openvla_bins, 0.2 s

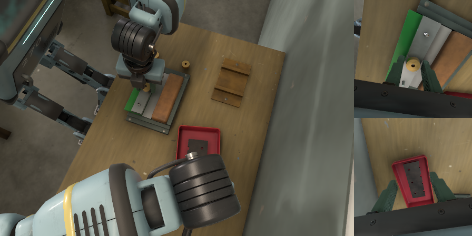R 33 158 479, 1 34 94, -99 -9 4, 63. L -89 -89 685, -1 34 94, 98 17 -5, 33. Base. Camera 663, 0 -34 -94

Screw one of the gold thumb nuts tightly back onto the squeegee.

128 128 128 128 128 128 145 128 128 128 128 118 100 77 128 128 128
